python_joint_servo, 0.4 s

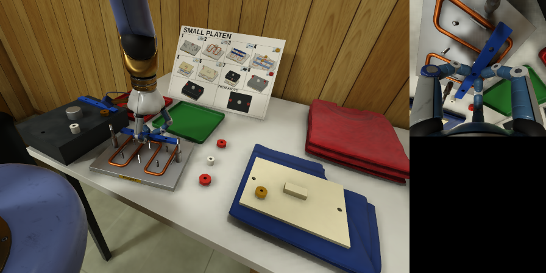R joints 8 41 18 113 -24 30 15, 482 49 55, 0 0 -100, 98 19 0, 18, tips 0 -21 132, 11 8 132, -12 9 132. Torso joints 578. Camera 109 -271 416, 74 30 -60, 42 -90 7
arm.servo_j([0.146, 0.709, 0.316, 1.975, -0.417, 0.516, 0.269])
arm.gripper.move(0.018)
arm.move_thumb(0.000, -0.021, 0.132)
arm.move_index(0.011, 0.008, 0.132)
arm.move_middle(-0.012, 0.009, 0.132)
torso.move(0.578)

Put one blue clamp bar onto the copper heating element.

arm.servo_j([0.098, 0.692, 0.257, 2.039, -0.458, 0.390, 0.331])
arm.gripper.move(0.002)
arm.move_thumb(0.000, -0.014, 0.128)
arm.move_index(0.010, 0.003, 0.130)
arm.move_middle(-0.012, 0.004, 0.130)
